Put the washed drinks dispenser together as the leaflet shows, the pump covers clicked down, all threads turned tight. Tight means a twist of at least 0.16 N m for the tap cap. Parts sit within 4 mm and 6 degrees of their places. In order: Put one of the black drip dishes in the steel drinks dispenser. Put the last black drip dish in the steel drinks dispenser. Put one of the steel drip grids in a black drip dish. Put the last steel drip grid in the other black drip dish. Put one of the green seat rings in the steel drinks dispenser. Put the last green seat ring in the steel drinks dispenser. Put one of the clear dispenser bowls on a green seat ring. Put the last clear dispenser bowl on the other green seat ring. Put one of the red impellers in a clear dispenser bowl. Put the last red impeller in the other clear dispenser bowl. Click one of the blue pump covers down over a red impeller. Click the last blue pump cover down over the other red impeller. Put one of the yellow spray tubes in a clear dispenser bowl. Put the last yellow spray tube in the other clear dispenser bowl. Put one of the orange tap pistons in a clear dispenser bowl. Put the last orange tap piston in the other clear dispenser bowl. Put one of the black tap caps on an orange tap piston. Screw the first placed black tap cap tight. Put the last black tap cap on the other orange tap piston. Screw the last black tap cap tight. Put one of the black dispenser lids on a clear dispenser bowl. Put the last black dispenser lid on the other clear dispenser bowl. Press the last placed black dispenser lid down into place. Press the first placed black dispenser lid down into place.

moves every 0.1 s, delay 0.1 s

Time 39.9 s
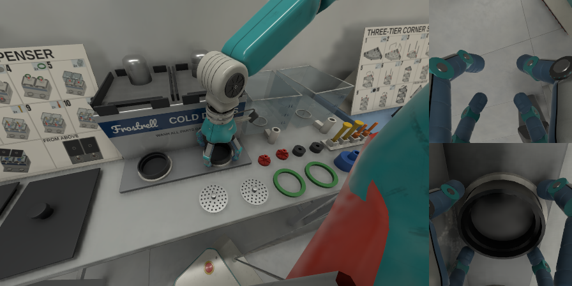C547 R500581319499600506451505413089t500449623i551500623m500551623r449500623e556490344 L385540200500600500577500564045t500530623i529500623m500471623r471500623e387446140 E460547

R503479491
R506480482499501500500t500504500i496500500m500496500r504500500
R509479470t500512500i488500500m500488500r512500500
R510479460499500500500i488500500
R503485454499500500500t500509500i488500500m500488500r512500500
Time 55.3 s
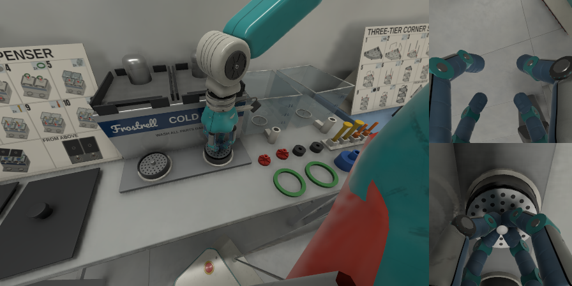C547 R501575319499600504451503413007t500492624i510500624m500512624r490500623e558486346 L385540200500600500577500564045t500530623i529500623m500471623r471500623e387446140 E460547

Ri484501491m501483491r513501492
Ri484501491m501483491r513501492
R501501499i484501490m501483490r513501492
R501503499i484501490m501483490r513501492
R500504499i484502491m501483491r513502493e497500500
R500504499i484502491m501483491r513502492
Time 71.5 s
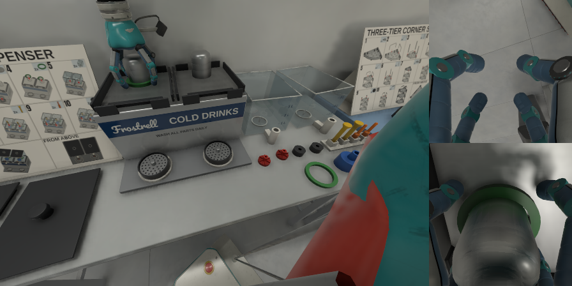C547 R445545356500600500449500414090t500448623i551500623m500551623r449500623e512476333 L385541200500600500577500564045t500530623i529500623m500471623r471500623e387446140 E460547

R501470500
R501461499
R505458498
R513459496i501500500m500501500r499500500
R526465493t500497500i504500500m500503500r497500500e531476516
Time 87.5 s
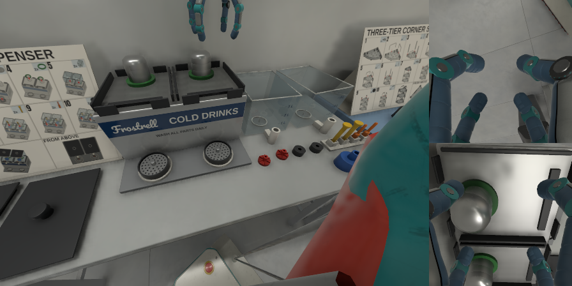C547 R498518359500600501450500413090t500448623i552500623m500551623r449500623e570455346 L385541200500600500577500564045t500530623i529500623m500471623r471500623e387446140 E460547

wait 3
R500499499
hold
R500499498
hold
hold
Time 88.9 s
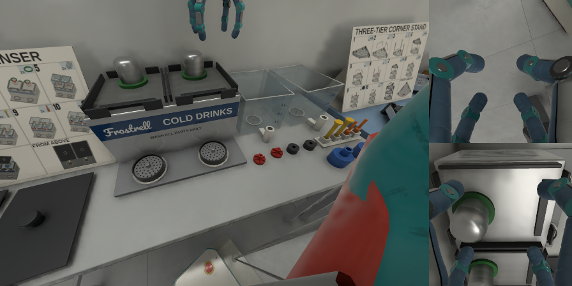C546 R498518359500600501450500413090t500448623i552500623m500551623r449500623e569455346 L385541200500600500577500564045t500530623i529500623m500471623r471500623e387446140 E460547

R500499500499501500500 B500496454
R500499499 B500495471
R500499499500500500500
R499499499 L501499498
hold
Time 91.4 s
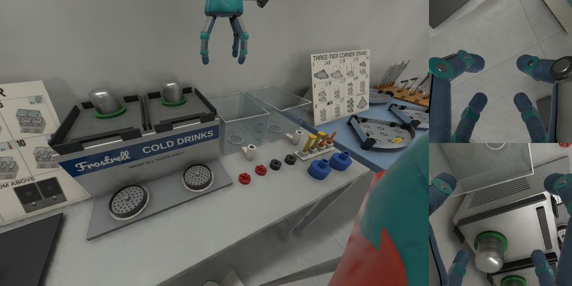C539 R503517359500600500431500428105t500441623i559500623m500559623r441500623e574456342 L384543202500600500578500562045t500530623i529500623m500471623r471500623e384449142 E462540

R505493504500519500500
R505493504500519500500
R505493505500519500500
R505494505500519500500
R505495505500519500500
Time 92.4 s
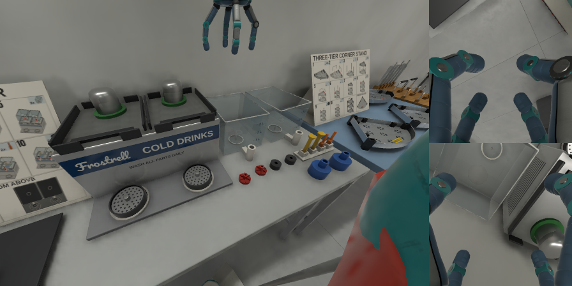C539 R508513365500600500400500492105t500441623i559500623m500559623r441500623e577453341 L384543202500600500578500562045t500530623i529500623m500471623r471500623e384449142 E462540

R506501506500519500500
R506502506500519500500
R506502505500519500500
R505503505500519500500
R505503505500519500500
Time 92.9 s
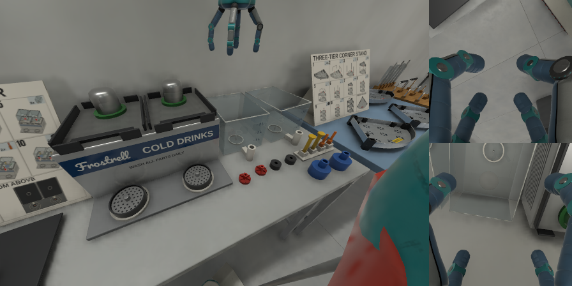C539 R511514369500600500404500527105t500441623i559500623m500559623r441500623e578454341 L384543202500600500578500562045t500530623i529500623m500471623r471500623e384449142 E462540

R505504505500519500500
R504505505500519501500e500499500
R504505504500519501500
R504505503500519500500
R503506503500519500500
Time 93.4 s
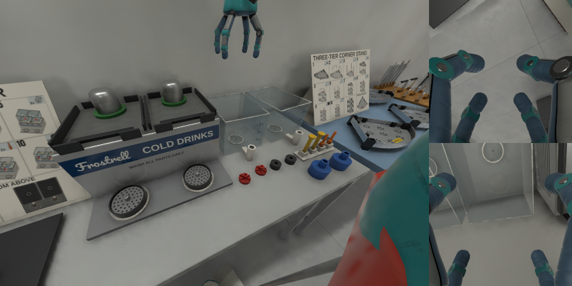C539 R513517371499600500420499559105t500441623i559500623m500559623r441500623e579454341 L384543202500600500578500562045t500530623i529500623m500471623r471500623e384449142 E462540

R502506502500519500500
R503507502500519500500
R503507501500518500500
R501503501500511500500
R500500500
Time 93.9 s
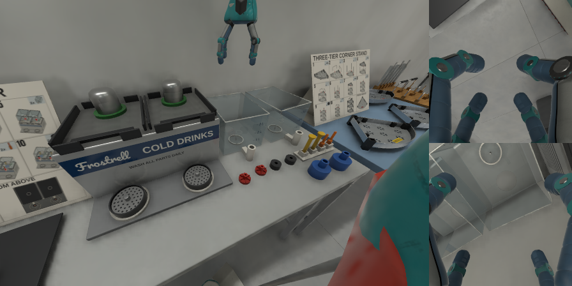C539 R515521373500600500445500584105t500441623i559500623m500559623r441500623e579456341 L384543202500600500578500562045t500530623i529500623m500471623r471500623e384449142 E462540

hold
hold
R501502500500508500500
R502506501500516500500
R502507501500519500500
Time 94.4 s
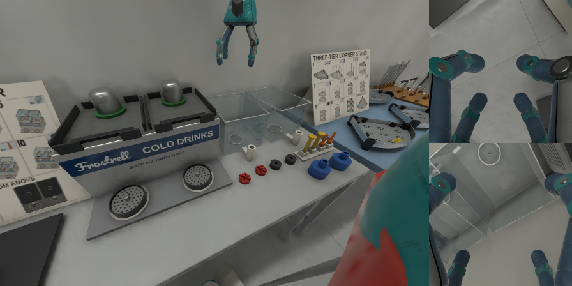C539 R515522373500600500452500588105t500441623i559500623m500559623r441500623e579456341 L384543202500600500578500562045t500530623i529500623m500471623r471500623e384449142 E462540

R502507501500519500500
R501508500500520500500
R501508500500520500500e497500501
R501507500500519500500
R500506500501519500500
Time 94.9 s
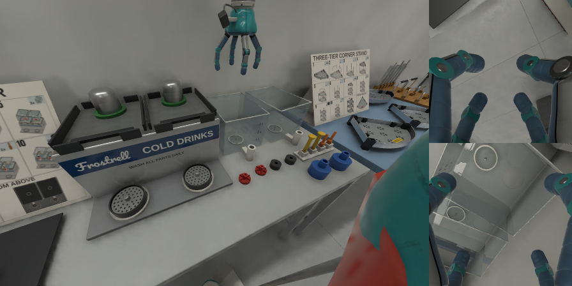C539 R516527374500600500487500599105t500441623i559500623m500559623r441500623e579458341 L384543202500600500578500562045t500530623i529500623m500471623r471500623e384449142 E462540

R501507500501519500500
R501507500500519501500
R501508500500519501500
R501507500500519500500
R501507500500519500500
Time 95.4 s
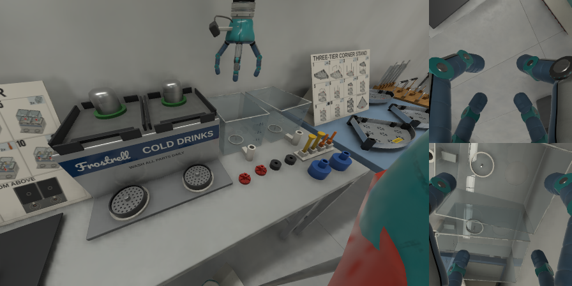C539 R516531374500600500522500597105t500441623i559500623m500559623r441500623e578459342 L384543202500600500578500562045t500530623i529500623m500471623r471500623e384449142 E462540

R501508500500519500500
R501508500500519500500
R500507500500519500500
R500507499500519500500e496500501
R501507499500519500500
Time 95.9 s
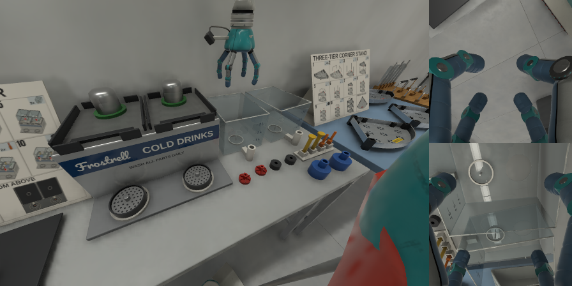C539 R516536374500600500555500583105t500441623i559500623m500559623r441500623e578461342 L384543202500600500578500562045t500530623i529500623m500471623r471500623e384449142 E462540

R501506500500519501500
R501508500500519500500
R500508499500519500500
R500507499500518500500
R501506500500518500500
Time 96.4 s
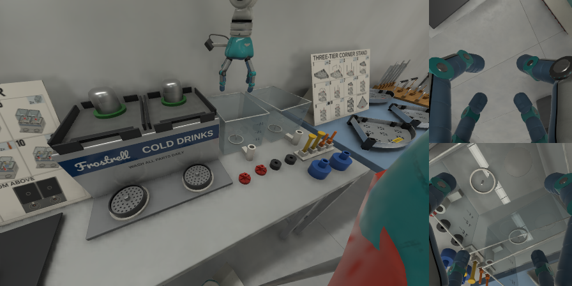C539 R516540374500600500581500559105t500441623i559500623m500559623r441500623e576462342 L384543202500600500578500562045t500530623i529500623m500471623r471500623e384448142 E462540

R501507500500517500500
R501508499500512500500
R500509499500507500500
R500513500
R500517500
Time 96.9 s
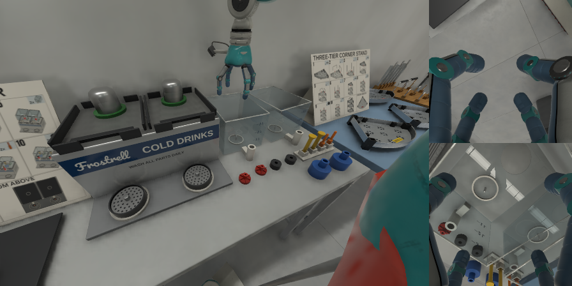C539 R516545374500600500593500536105t500441623i559500623m500559623r441500623e576464343 L384543202500600500578500562045t500530623i529500623m500471623r471500623e384448142 E462540

R501512499500500500500
hold
hold
hold
R501506497501501501500
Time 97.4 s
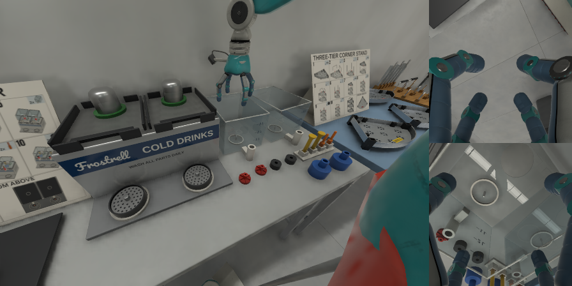C539 R516550374500600500594500535105t500441623i559500623m500559623r441500623e575467343 L384543202500600500578500562045t500530623i529500623m500471623r471500623e384448142 E462540

R501514495501502501500
R501521495500502500500e495507501
R500524498
R500523500
R501519499
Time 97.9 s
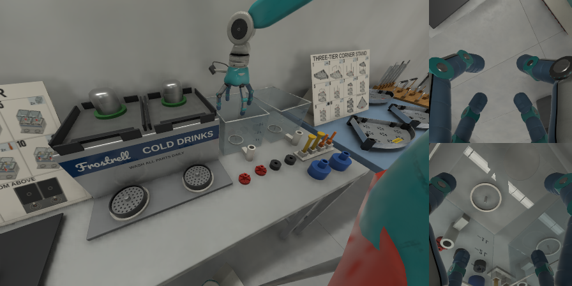C539 R516559373500600500594500533105t500441623i559500623m500559623r441500623e573471344 L384543202500600500578500562045t500530623i529500623m500471623r471500623e384449142 E462540

R501509499
R500502499
hold
hold
hold
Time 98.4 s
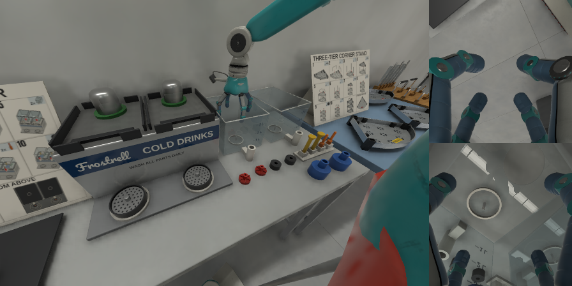C539 R516565373500600500594500533105t500441623i559500623m500559623r441500623e572474344 L384543202500600500578500562045t500530623i529500623m500471623r471500623e384449142 E462540

Rt500492499i508500499m500508499r492500499
Rt500476494i524500494m500524494r476500494
Rt500465485i538500483m500538483r462500483
Rt500466479i537500477m500536477r464500477
Rm500535476r476500481
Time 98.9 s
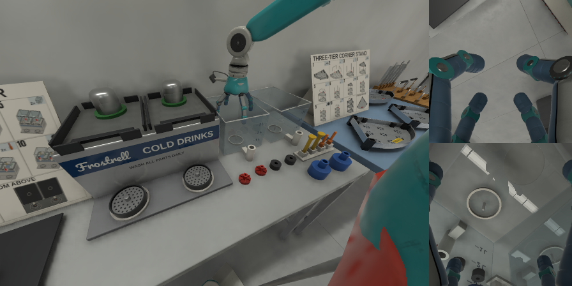C539 R516565373500600500594500533126t500429622i582500618m500570623r418500618e572474344 L384543202500600500578500562045t500530623i529500623m500471623r471500623e384449142 E462540

Rt500467477i514500486m500536474
Rt500462469i517500482m500541466r481500480
Rt500458461i519500479m500545458r479500477
Rt500456453i521500475m500548450r476500472
R500499499t500454446i523500471m500550441r474500468
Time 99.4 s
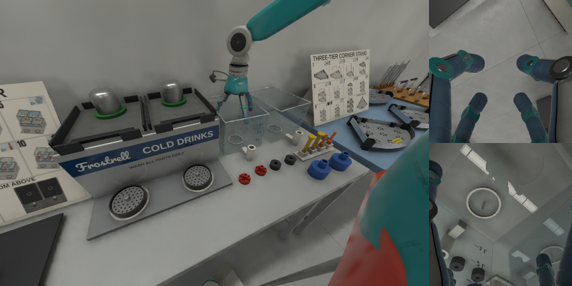C539 R516564373500600500594500533126t500428623i591500613m500570624r411500615e572474344 L384543202500600500578500562045t500530623i529500623m500471623r471500623e384449142 E462540

R499492499t500452443i525500467m500552436r473500464
R499482500t500447444i527500464m500553433r471500460
R500469500t500442446i528500460m500553433r470500456
R501462498t500440447i529500455m500553432r469500451
R500457497t500440448i530500452m500553433r468500448
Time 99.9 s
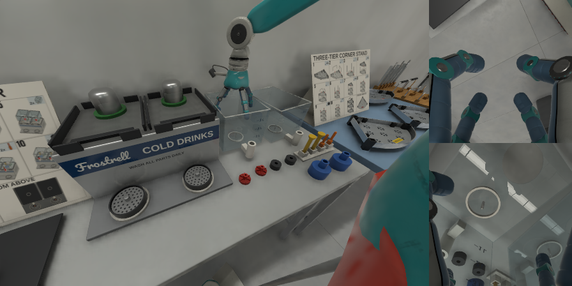C540 R516558373500600500594500533115t500441617i591500613m500569625r411500614e574471343 L384543202500600500578500562045t500530623i529500623m500471623r471500623e384449142 E462540

R499453496500499500500t500440448i530500449m500553433r468500446
R499452494t500440448i530500448m500553433r468500444
R499452492t500440448i531500446m500553433r468500444e509477495
R499453491500499500500t500440448i531500445m500553433r468500444e507478495
R498454489t500440448i531500445m500553433r468500444e507478494
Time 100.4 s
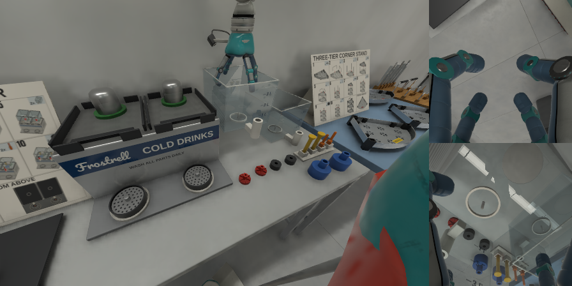C540 R516535371500600501594500534114t500441617i591500613m500569625r411500614e579459341 L384543202500600500578500562045t500530623i529500623m500471623r471500623e384449142 E462540

R496455487t500440448i531500445m500553433r468500444
R494455486500499500500t500440448i531500445m500553433r468500444
R487458484t500440448i531500445m500553433r468500444
R480463482t500440448i531500445m500553433r468500444
R472470481500499500500t500440448i531500445m500553433r468500444
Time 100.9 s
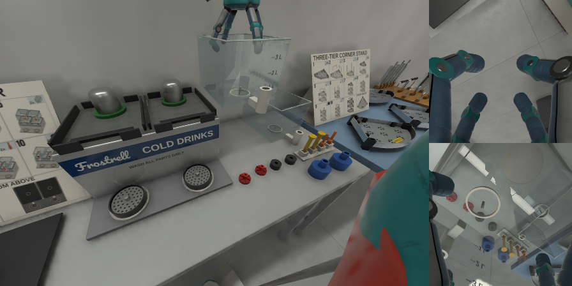C539 R511510363500600501593500536114t500441617i591500612m500569625r411500614e579448339 L384543202500600500578500562045t500530623i529500623m500471623r471500623e384448142 E462540

R466475481t500440448i531500445m500553433r468500444
R462481480500499501500t500440448i531500445m500553433r468500444
R461486481500499501500t500440448i531500445m500553433r468500444e466493503
R460490482t500440448i531500445m500553433r468500444
R459493482500499500500t500440448i531500445m500553433r468500444
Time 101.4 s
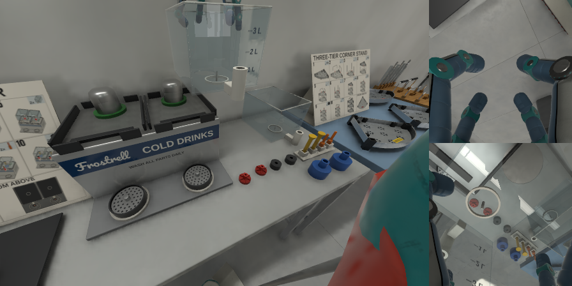C540 R494501354500600501593500537114t500441617i591500612m500569625r411500614e566445341 L384543202500600500578500562045t500530623i529500623m500471623r471500623e384448142 E462540

R458495482t500440448i531500445m500553433r468500444
R459496483500499500500t500440448i531500445m500553433r468500444
R459496483t500440448i531500445m500553433r468500444
R459496484500499500500t500440448i531500445m500553433r468500444
R458496484500498501500t500440448i531500445m500553433r468500444e458498489
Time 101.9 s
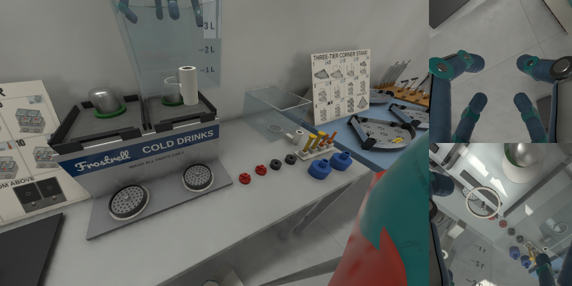C540 R470500344500600500592500538114t500441617i591500612m500569625r411500614e540446339 L384543202500600500578500562045t500530623i529500623m500471623r471500623e384448142 E462540

R458496484t500440448i531500445m500553433r468500444
R458495484t500440448i531500445m500553433r468500444
R458495485500499500500t500440448i531500445m500553433r468500444
R458495487t500440448i531500445m500553433r468500444
R458496488t500440448i531500445m500553433r468500444
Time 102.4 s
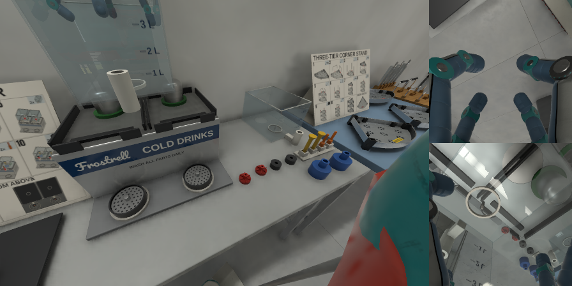C540 R446499336500600500591500540114t500441617i591500612m500569625r411500614e517447330 L384543202500600500578500562045t500530623i529500623m500471623r471500623e384448142 E462540

R462496489501500501500t500440448i531500445m500553433r468500444
R469498491t500440448i531500445m500553433r468500444
R481503495t500440448i531500445m500553433r468500444
R493508498t500440448i531500445m500553433r468500444
R500506500t500440448i531500445m500553433r468500444
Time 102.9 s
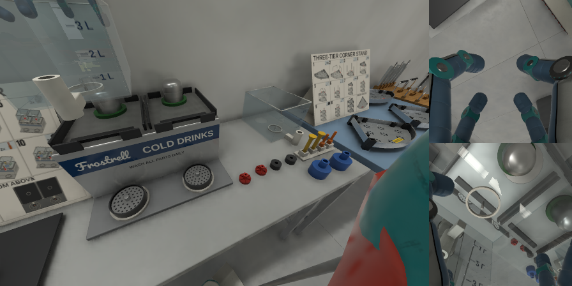C539 R431500332500600500591500541114t500441617i591500612m500569625r411500614e503451319 L384543202500600500578500562045t500530623i529500623m500471623r471500623e384448142 E462540

Rt500440448i531500445m500553433r468500444
Rt500440448i531500445m500553433r468500444
Rt500440448i531500445m500553433r468500444
Rt500440448i531500445m500553433r468500444
Rt500440448i531500445m500553433r468500444
Rt500440448i531500445m500553433r468500444
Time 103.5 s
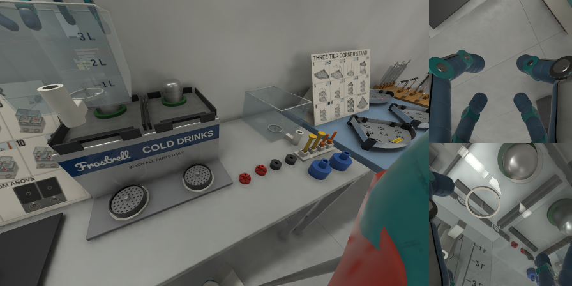C540 R430503332499600500591500540114t500441617i591500612m500569625r411500614e502452319 L384543202500600500578500562045t500530623i529500623m500471623r471500623e384448142 E462540

Rt500440448i531500445m500553433r468500444
Rt500440448i531500445m500553433r468500444
Rt500440448i531500445m500553433r468500444
Rt500440448i531500445m500553433r468500444
Rt500440448i531500445m500553433r468500444
Rt500440448i531500445m500553433r468500444
Rt500440448i531500445m500553433r468500444
Rt500440448i531500445m500553433r468500444
Rt500440448i531500445m500553433r468500444
Rt500440448i531500445m500553433r468500444
Rt500440448i531500445m500553433r468500444
Rt500440448i531500445m500553433r468500444
Rt500440448i531500445m500553433r468500444
Rt500440448i531500445m500553433r468500444
Rt500440448i531500445m500553433r468500444
Rt500440448i531500445m500553433r468500444
Rt500440448i531500445m500553433r468500444
Rt500440448i531500445m500553433r468500444
Rt500440448i531500445m500553433r468500444
Rt500440448i531500445m500553433r468500444
Rt500440448i531500445m500553433r468500444
Rt500440448i531500445m500553433r468500444
Rt500440448i531500445m500553433r468500444
R502500499t500440448i531500445m500553433r468500444
R503504498t500440448i531500445m500553433r468500444
R503509498t500440448i531500445m500553433r468500444
R502512499t500440448i531500445m500553433r468500444
R501514500t500440448i531500445m500553433r468500444
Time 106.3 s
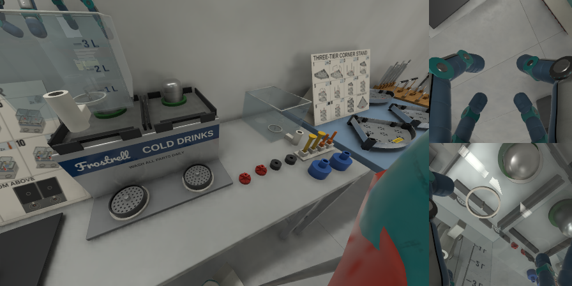C540 R431506332499600500591500541114t500441617i591500612m500569625r411500614e503453320 L384543202500600500578500562045t500530623i529500623m500471623r471500623e384448142 E462540

R501514499t500440448i531500445m500553433r468500444e500504501
R501513498t500440448i531500445m500553433r468500444
R501510499t500440448i531500445m500553433r468500444
R501506499t500440448i531500445m500553433r468500444
R501500499t500440448i531500445m500553433r468500444
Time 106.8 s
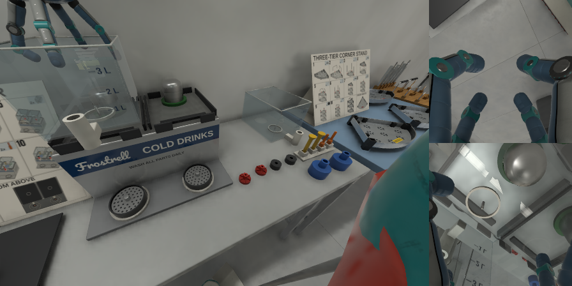C539 R431515332499600501592500540114t500441617i591500612m500569625r411500614e503457321 L384543202500600500578500562045t500530623i529500623m500471623r471500623e384449142 E462540

Rt500440448i531500445m500553433r468500444
Rt500440448i531500445m500553433r468500444
Rt500440448i531500445m500553433r468500444
Rt500440448i531500445m500553433r468500444
Rt500440448i531500445m500553433r468500444
Rt500440448i531500445m500553433r468500444
Rt500440448i531500445m500553433r468500444
Rt500440448i531500445m500553433r468500444
Rt500440448i531500445m500553433r468500444
Rt500440448i531500445m500553433r468500444
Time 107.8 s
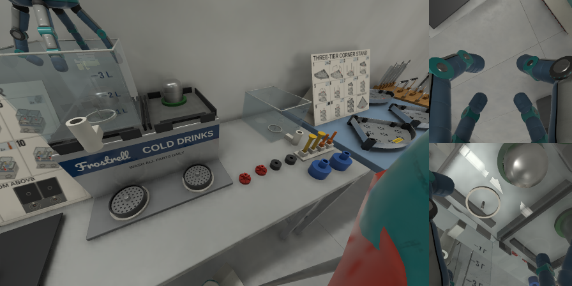C540 R431515332499600501592500540114t500441617i591500612m500569625r411500614e503457321 L384543202500600500578500562045t500530623i529500623m500471623r471500623e384448142 E462540

Rt500440448i531500445m500553433r468500444
Rt500440448i531500445m500553433r468500444
Rt500440448i531500445m500553433r468500444
Rt500440448i531500445m500553433r468500444
Rt500440448i531500445m500553433r468500444
Rt500440448i531500445m500553433r468500444
Rt500440448i531500445m500553433r468500444
Rt500440448i531500445m500553433r468500444
Rt500440448i531500445m500553433r468500444
Rt500440448i531500445m500553433r468500444
Rt500440448i531500445m500553433r468500444
Rt500440448i531500445m500553433r468500444
Rt500440448i531500445m500553433r468500444
Rt500440448i531500445m500553433r468500444
Rt500440448i531500445m500553433r468500444
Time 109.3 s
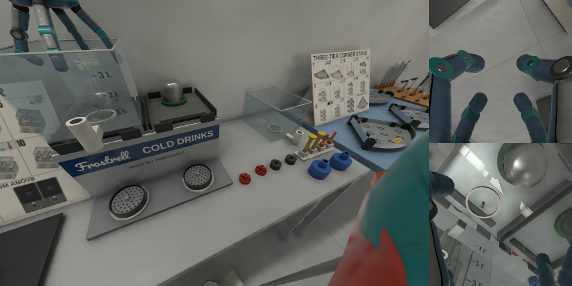C540 R431515332499600501592500540114t500441617i591500612m500569625r411500614e503457321 L384543202500600500578500562045t500530623i529500623m500471623r471500623e384448142 E462540

Rt500440448i531500445m500553433r468500444
Rt500440448i531500445m500553433r468500444
R501497499t500440448i531500445m500553433r468500444
R501499499500501500500t500440448i531500445m500553433r468500444
R500501500t500440448i531500445m500553433r468500444
R500502499500501500500t500440448i531500445m500553433r468500444
R501501499t500440448i531500445m500553433r468500444
R501501499t500440448i531500445m500553433r468500444
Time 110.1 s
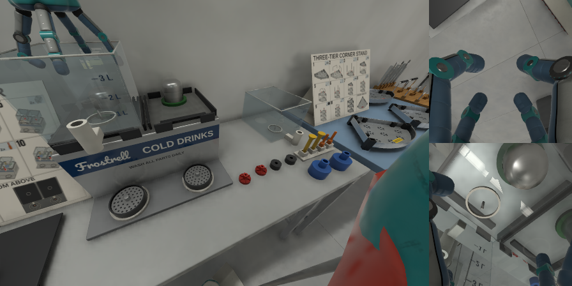C540 R431517332499600501592500539114t500441617i591500612m500569625r411500614e503458321 L384543202500600500578500562045t500530623i529500623m500471623r471500623e384448142 E462540

R501501499t500440448i531500445m500553433r468500444
R501501499t500440448i531500445m500553433r468500444
R501501499t500440448i531500445m500553433r468500444
R501501499t500440448i531500445m500553433r468500444
R500501499t500440448i531500445m500553433r468500444
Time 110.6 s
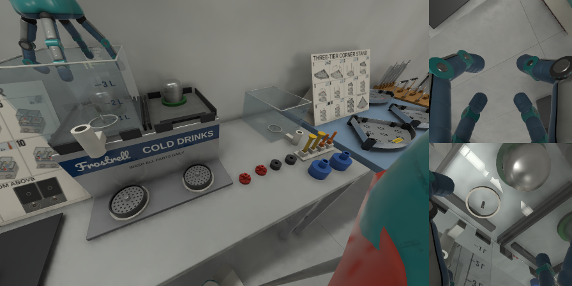C540 R431519332499600501592500539114t500441617i591500612m500569625r411500614e503460321 L384543202500600500578500562045t500530623i529500623m500471623r471500623e384448142 E462540

Rt500440448i531500445m500553433r468500444
Rt500440448i531500445m500553433r468500444
R501500499t500440448i531500445m500553433r468500444
Rt500440448i531500445m500553433r468500444
Rt500440448i531500445m500553433r468500444
Rt500455484i514500486m500536474r484500485
Rt500458488i510500491m500532479r488500490
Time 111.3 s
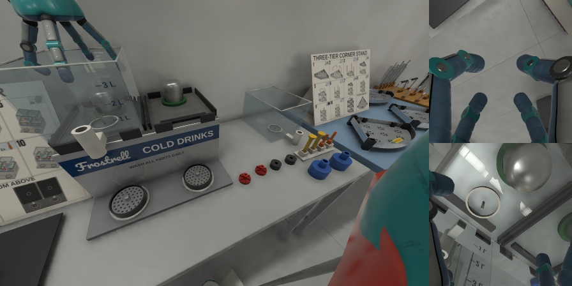C539 R431520332500600500592500539114t500441617i591500612m500569624r411500614e502460321 L384543202500600500578500562045t500530623i529500623m500471623r471500623e384449142 E462540

Rt500472492i501500500m500523488r498500499
Rt500493498i489500507m500511495r509500506
Rt500500501i483500509m500505497r516500508
Ri484500508m500504497r515500508
hold
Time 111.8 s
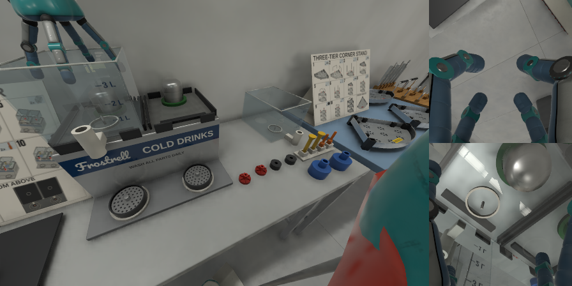C539 R431520332500600501592500539126t500427623i582500619m500569625r418500619e502460321 L384543202500600500578500562045t500530623i529500623m500471623r471500623e384449142 E462540

Rm500505498r504500502
Rt500499499m500506498
Rt500503499i494500501m500499499r505500501
Rt500511499i487500501m500491499r512500500
Ri488500500r512500500
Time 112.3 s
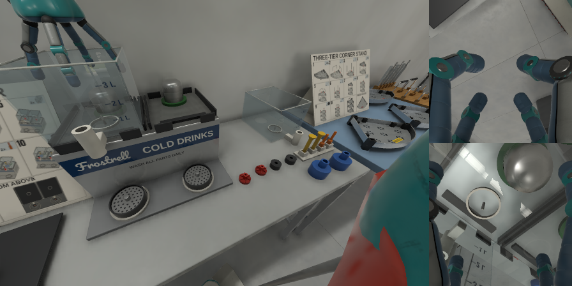C539 R431520332500600501592500539120t500432624i567500624m500566624r433500624e503460321 L384543202500600500578500562045t500530623i529500623m500471623r471500623e384449142 E462540

Rt500510501i491500502m500492502r508500502
Rt500521502i468500500m500468500r532500501
Rt500499500i499500499m500499499r502500499
Rt500495499
Rt500492498
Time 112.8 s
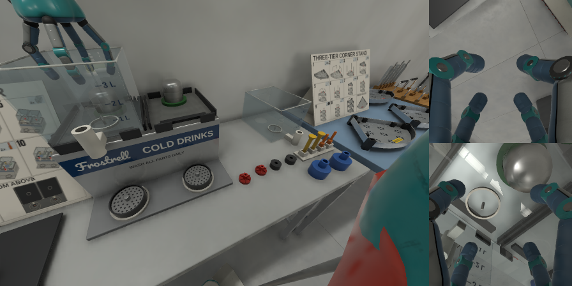C539 R431520332499600501592500539096t500443624i552500624m500552625r448500625e503460321 L384543202500600500578500562045t500530623i529500623m500471623r471500623e384449142 E462540

Rt500498499
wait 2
Rr499500500
hold
R500497499
R501489499
R501479499
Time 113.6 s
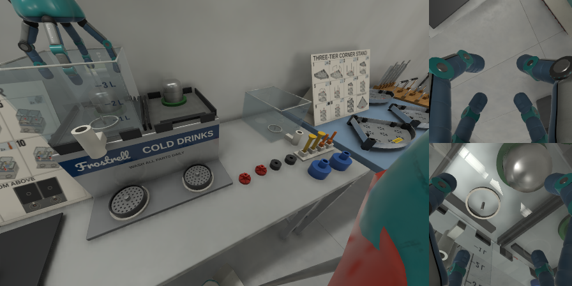C539 R431520332499600501592500539105t500441623i559500623m500559623r441500623e503460321 L384543202500600500578500562045t500530623i529500623m500471623r471500623e384449142 E462540

R501472499
R503471501
R511478505
R522486510
R535492515e534488525
